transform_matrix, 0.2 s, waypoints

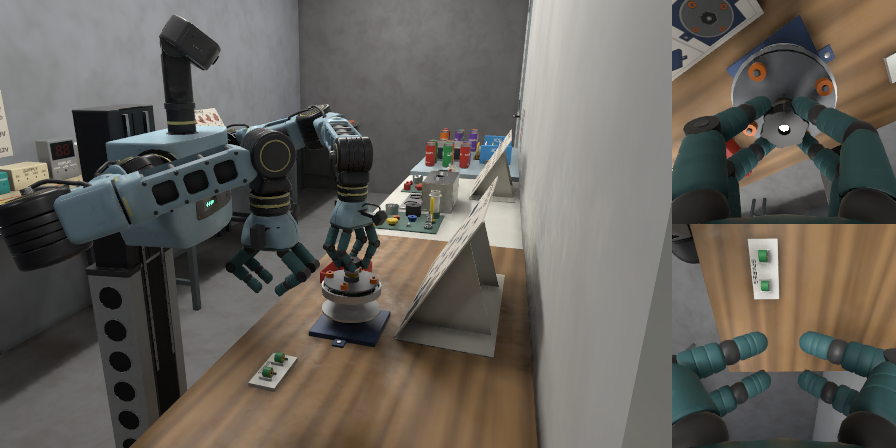R 360 -363 186, 0 0 -100, 99 -17 0, 22, tips 19 -19 109, 19 19 109, -19 19 109, -19 -19 109. L 449 -111 145, -1 0 -100, -67 -74 0, 16, tips 19 14 129, 19 -19 131, -19 -13 129, -19 19 131. Base. Camera 569 -1043 517, -15 94 -30, 99 16 0
right matrix: 0.168 0.986 0.003 0.360 0.986 -0.168 0.000 -0.363 0.001 0.003 -1.000 0.186; gripper: 0.022; thumb: 0.019 -0.019 0.109; index: 0.019 0.019 0.109; middle: -0.019 0.019 0.109; ring: -0.019 -0.019 0.109
left matrix: 0.739 -0.673 -0.005 0.449 -0.673 -0.739 0.003 -0.111 -0.006 0.002 -1.000 0.145; gripper: 0.016; thumb: 0.019 0.014 0.129; index: 0.019 -0.019 0.131; middle: -0.019 -0.013 0.129; ring: -0.019 0.019 0.131
base: 0.000 0.000 0.000

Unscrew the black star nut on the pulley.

right matrix: 0.168 0.986 0.004 0.360 0.986 -0.168 0.000 -0.364 0.001 0.004 -1.000 0.186; middle: -0.019 0.020 0.109
left matrix: 0.999 -0.041 -0.005 0.449 -0.041 -0.999 0.003 -0.112 -0.005 -0.002 -1.000 0.147; gripper: 0.002; thumb: 0.019 0.004 0.125; index: 0.019 0.005 0.120; middle: -0.019 0.004 0.121; ring: -0.019 -0.006 0.120
